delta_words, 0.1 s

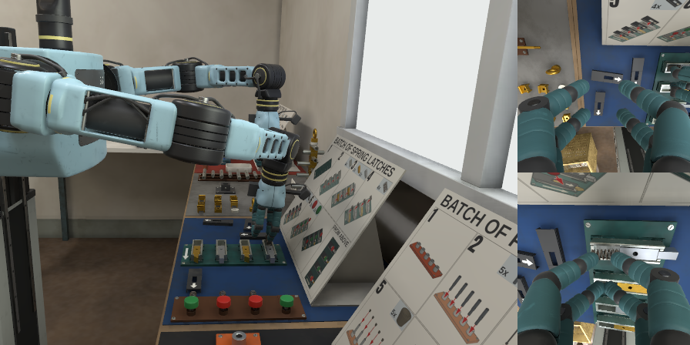R 25 367 917, -13 98 14, 10 16 -98, 12, tips 19 -13 131, 19 15 132, -19 6 130, -19 -6 131. L 27 229 1092, 0 100 0, 10 0 -99, 30, tips 18 23 131, 19 -23 131, -19 -23 131, -19 23 131. Base. Camera 419, 1 24 97, 100 -4 0

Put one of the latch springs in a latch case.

R down 3 near 2 tipnear 1 close 12t500506498i500491497m500495498r500505498 L open 1t500500500i500499500m500500500r500500500 B500500500
